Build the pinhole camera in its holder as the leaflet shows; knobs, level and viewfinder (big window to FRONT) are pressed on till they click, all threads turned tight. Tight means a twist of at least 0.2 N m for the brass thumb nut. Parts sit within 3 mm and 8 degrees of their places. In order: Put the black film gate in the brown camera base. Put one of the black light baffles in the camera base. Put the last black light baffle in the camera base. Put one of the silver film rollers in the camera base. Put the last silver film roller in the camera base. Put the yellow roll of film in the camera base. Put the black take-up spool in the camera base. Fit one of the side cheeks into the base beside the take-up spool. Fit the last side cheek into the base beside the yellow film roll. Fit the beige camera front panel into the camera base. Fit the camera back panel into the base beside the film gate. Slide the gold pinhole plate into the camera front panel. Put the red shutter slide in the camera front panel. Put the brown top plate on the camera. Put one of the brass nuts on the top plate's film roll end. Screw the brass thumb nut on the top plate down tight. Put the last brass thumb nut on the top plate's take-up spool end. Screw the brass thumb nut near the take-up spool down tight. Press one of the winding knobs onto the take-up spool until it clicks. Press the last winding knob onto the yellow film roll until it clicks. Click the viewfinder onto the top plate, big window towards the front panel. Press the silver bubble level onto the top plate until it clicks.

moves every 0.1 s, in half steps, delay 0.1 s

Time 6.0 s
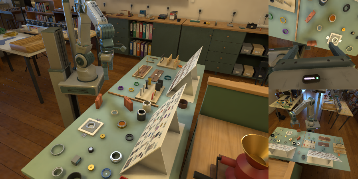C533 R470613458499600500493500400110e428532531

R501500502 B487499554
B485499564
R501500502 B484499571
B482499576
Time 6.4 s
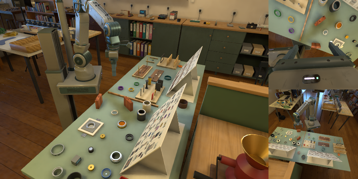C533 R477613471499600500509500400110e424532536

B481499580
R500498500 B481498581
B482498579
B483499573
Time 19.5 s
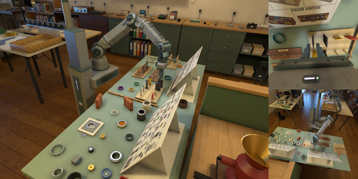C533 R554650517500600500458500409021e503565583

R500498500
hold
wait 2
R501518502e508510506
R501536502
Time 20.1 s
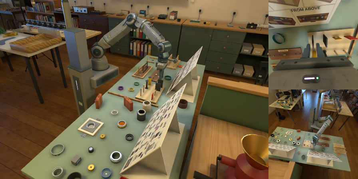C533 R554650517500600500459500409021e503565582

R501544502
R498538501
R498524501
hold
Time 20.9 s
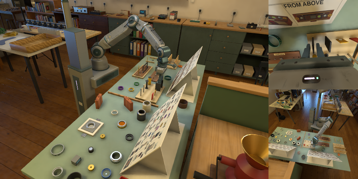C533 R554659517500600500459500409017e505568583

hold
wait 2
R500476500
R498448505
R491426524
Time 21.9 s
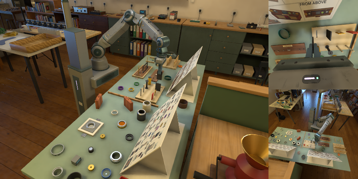C533 R551643526500600500459500409004e497558590

R468470602
R468474602
R466474603
R467476605500500500500
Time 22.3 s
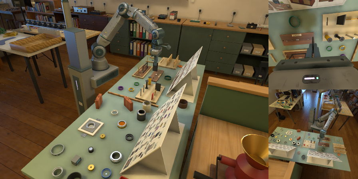C533 R545636546500600500459500409004e484548603

R467476605
R468476604
R468476602e426474526
R466478603
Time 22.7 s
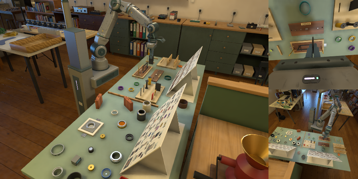C533 R538631568500600500459500409004e468540610

R467484605
R469498600
R471518588
R479548562
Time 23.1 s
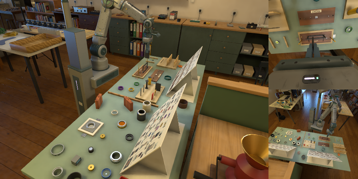C533 R532628588500600499459500409004e454536613

R489572536
R498592513
R501598502
R499582498
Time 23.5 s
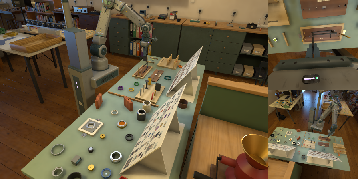C533 R529641598500600499459499409004e456538618

R499558498
R500530500
hold
hold
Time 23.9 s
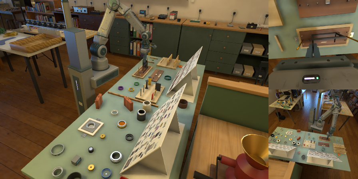C533 R529655597500600500459500409004e464542622

hold
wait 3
R500502500
R500504500
R498506501
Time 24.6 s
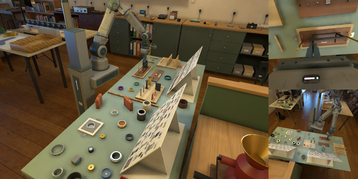C533 R529655598500600500459500409004e464542622

R498510501
R500510500
R502510499
R500508500
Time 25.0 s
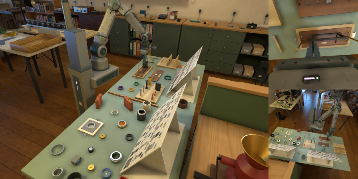C533 R529657598500600500459500409004e465542622

R500506500
R500504500
hold
hold
R500500500
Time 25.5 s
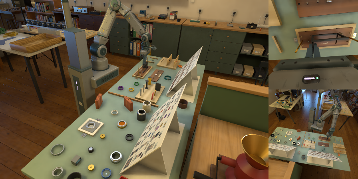C533 R529658598500600500459500409004e466543622

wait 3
R500500500500500500510
R500500500500500500509
hold
hold
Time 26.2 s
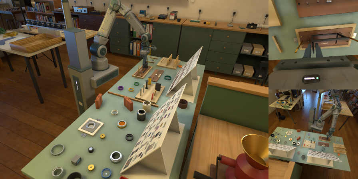C533 R529658598500600500459500409014e466543622

hold
hold
hold
hold
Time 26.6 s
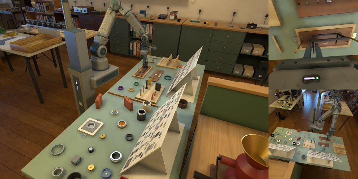C533 R529658598500600500459500409013e466543622

hold
hold
R500476500
R499452498
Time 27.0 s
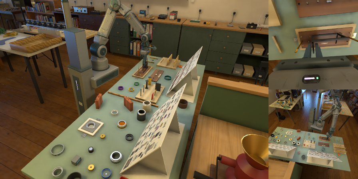C533 R529657598500600500459500409013e466543622

R503440484
R507448466
R516464435
R519482409
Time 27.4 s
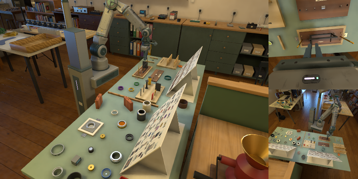C533 R530646593500600500459500409013e460539618

R524496392
R523502390
R524502392
R523500390498500501503
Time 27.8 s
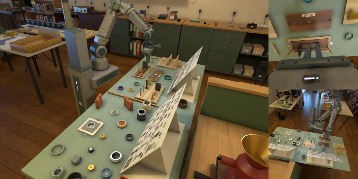C533 R534645571500600500459500409013e469541612

R524502392
R524502392e559528463
R521502391e559532456
R521502391499500498503
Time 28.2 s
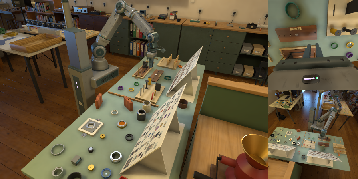C533 R539645549499600500459500409016e481546605

R524502392
R524500392
R522500393
R522502393
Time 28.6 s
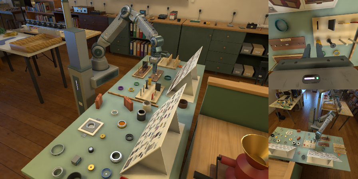C533 R544646527500600500459500409019e492553593

R521504397
R519510409500500500503
R513518440
R507526470
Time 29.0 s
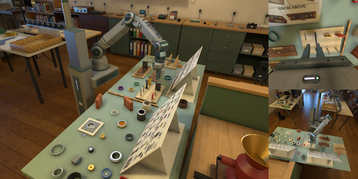C533 R548647507499600500459500409022e500562578

R503518490
hold
hold
R498500501
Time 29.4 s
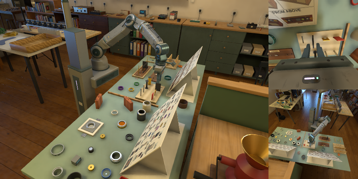C533 R548650504500600500459500409022e502566574

hold
hold
hold
R501518502
R501538502e513516502
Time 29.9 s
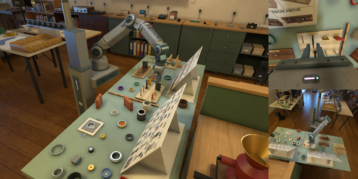C533 R548650504500600500459500409022e502566574

R498546501e517520500
R498540501
R500524500
R500510500
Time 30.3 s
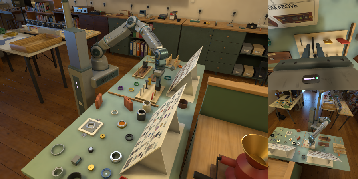C533 R548659505500600500459500409022e504569574

hold
R498498501500500500478
hold
R500500500
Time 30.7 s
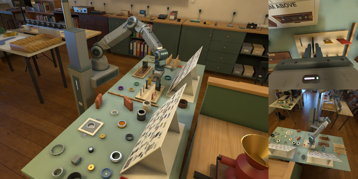C533 R548659505500600500459500409004e504569574

hold
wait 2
R500476500
R501450502
R498422505
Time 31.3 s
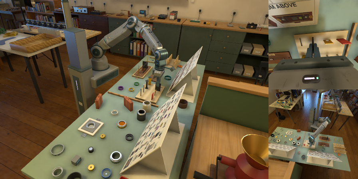C533 R548658505500600500459500409004e504569574

R494412513
R483416538
R473430562
R464448585
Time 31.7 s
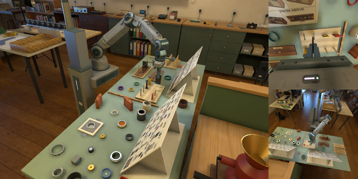C533 R547641508500600500459500409004e498561578

R460462592e444446570
R457474595
R458480597
R456482598
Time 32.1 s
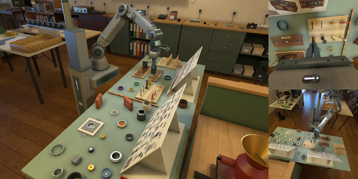C533 R539633526500600500459500409004e486549592

R456482598
R458482599
R458482599
R456486600
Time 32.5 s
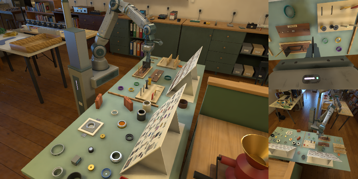C533 R530629546500600500459500409004e468539601

R456492598
R460506592
R465524582
R475552555
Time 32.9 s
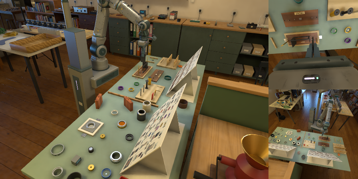C533 R521628566500600499459499409004e449532599

R485574531
R496592512e565520558
R501596502e577526556
R501580497
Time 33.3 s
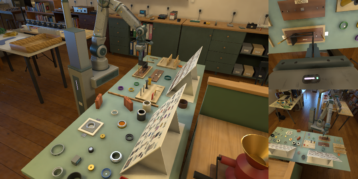C533 R518642574499600500459500409004e452533603

R499556498
R498528501500500500500
hold
hold
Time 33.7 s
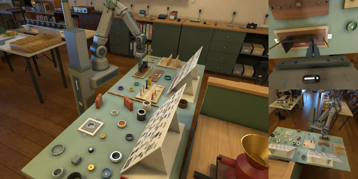C533 R518655574499600500459500409004e462537609

hold
hold
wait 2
R500502500
R500504500
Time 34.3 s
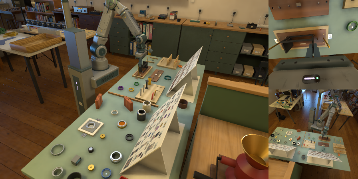C533 R518655574499600500459499409004e462537609

R500508500
R500510500
R500510500
R500510500
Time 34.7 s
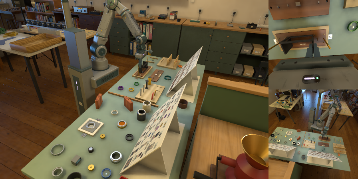C533 R518656574499600500459499409004e463538609

R498508501
R498506501
R500504500
hold
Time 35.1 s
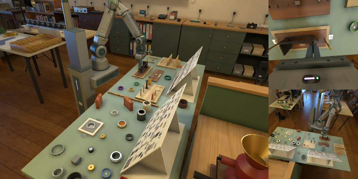C533 R518658574499600500459500409004e464539609

hold
hold
R500500500500500500510
R500500500500500500509
hold
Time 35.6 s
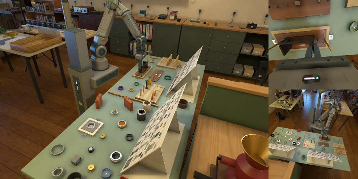C533 R518658574499600500459499409014e465539609

hold
hold
hold
hold
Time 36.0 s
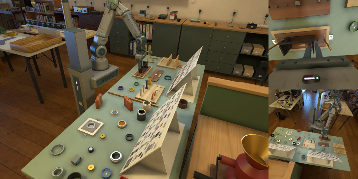C533 R518658574499600500459500409013e465539609

R500478500
R499452498
R499432485500496500500
R503426467500490500500
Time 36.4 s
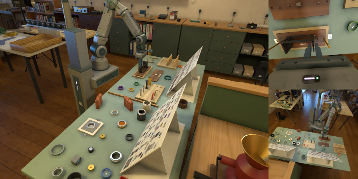C533 R518653574499600500459499409013e461537608

R506438439500480500500
R506454415500474500503
R508474402501470502500
R511488397501468502504
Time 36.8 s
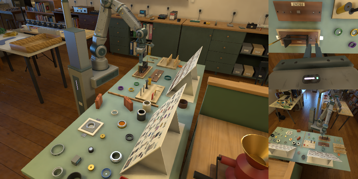C533 R518641563500600500470500404013e456534601

R511496397500466500500
R508500396500466500500
R507502394500466500500
R508502396498466501504
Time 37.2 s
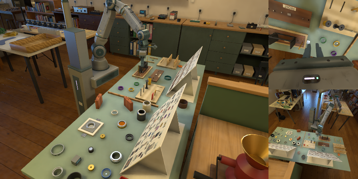C533 R520639542499600501494501400017e467538596

R508502396498468501500
R508502396500468500500
R508508396500466500500e551536440
R508514400500466500504e547538439
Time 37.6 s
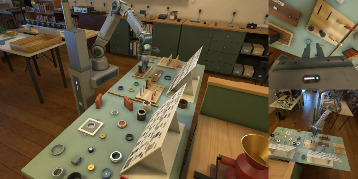C533 R522639520498600501517501401021e478543585

R508530413500472500500
R506542426499478498500
R503546454499486498500
R502538480
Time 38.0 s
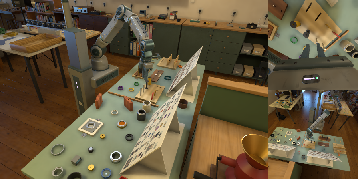C533 R523645502498600501537502407025e487552572

R501522497
R501510502
hold
hold
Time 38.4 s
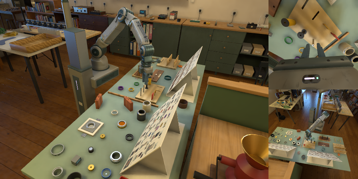C533 R524650499498600501539502408025e489554570

hold
R498516501
R499534503499498498500
R499542503
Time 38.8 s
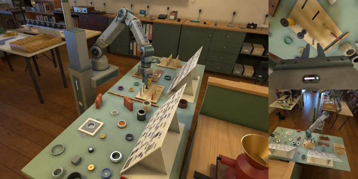C533 R524652499499600501539501408025e489554569

R498536501
R498522501
hold
R500500500
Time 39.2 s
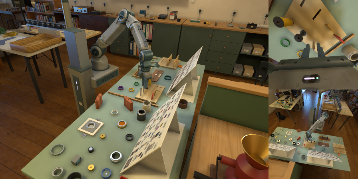C533 R523659500499600501540501408025e491556568

R499500498500500500475
hold
R500500500
hold
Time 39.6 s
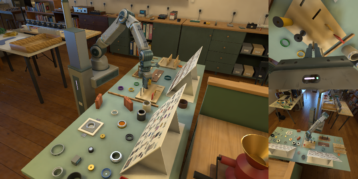C533 R523659499499600501540501408008e491556568

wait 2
R500474500
R501448502
R501424515500498500500
R504418530500494500500
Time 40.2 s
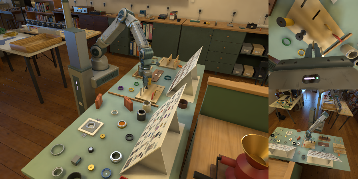C533 R523654499499600501540501408008e489554569

R507424557500488500500e463460551
R511438581500484500500
R513456597500480500500
R514468601500478500500
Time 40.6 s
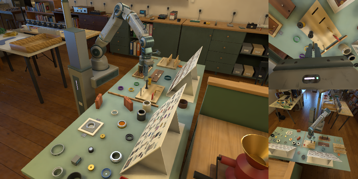C533 R525639510500600500547500412008e481546578

R513474604501478502500
R514476607501478502500
R514478607501478502500
R513478605502476499500
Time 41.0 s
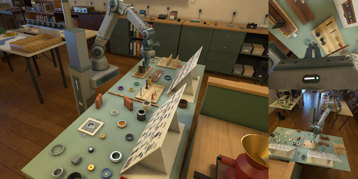C533 R528633531499600500560500420008e471540588

R513478605502476499500
R513478605500478500500
R514478607500478500500
R513478605501478502500
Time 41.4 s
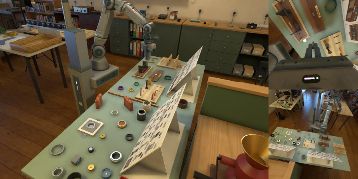C533 R531628553500600500572500431008e461535594

R513478605503478501500
R515478605502478499500
R514484607500478500500
R513490605500478500500
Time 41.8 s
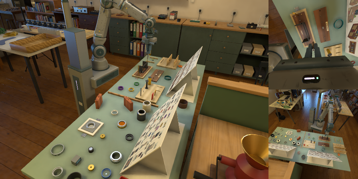C533 R534624575499600500582500443008e455534597

R513508597500478500500
R512528583502482499500
R508556554502488499500
R503580527
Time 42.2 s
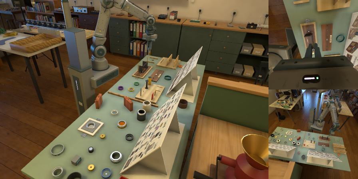C533 R536625594500600499590500456008e455534601

R501596508
R501598502500500500500
R500580500
R499556498
